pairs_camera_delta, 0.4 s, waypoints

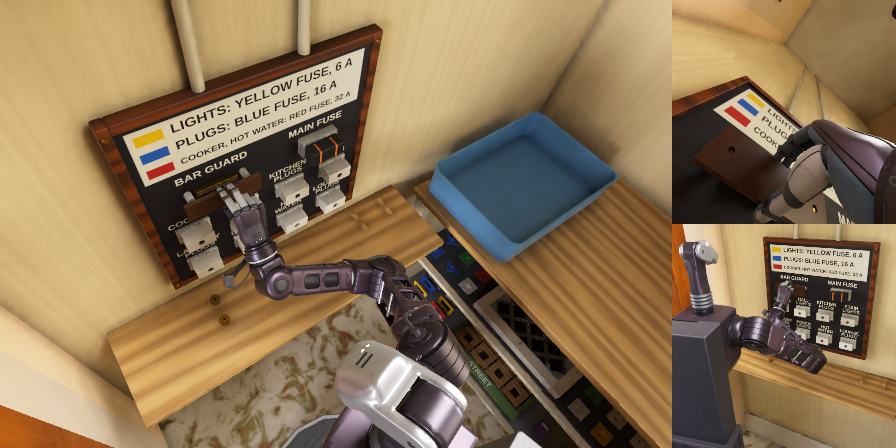R -215 -59 852, -57 -76 32, 19 -50 -84, 43, tips 12 -6 104, 20 49 106, 5 51 105, -9 36 47, -18 35 43. Base. Camera 1906, 8 -55 -83

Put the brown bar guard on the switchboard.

position x=-6 y=-7 z=+4 grip=-15 thumb thumb_x=+2 thumb_y=+25 thumb_z=+2 index index_x=-3 index_y=-14 index_z=-6 middle middle_x=-1 middle_y=-12 middle_z=-6 ring ring_x=+0 ring_y=+0 ring_z=+0 little little_x=+1 little_y=-1 little_z=+1 | base forward=+0 left=+0 turn_left=+0.0
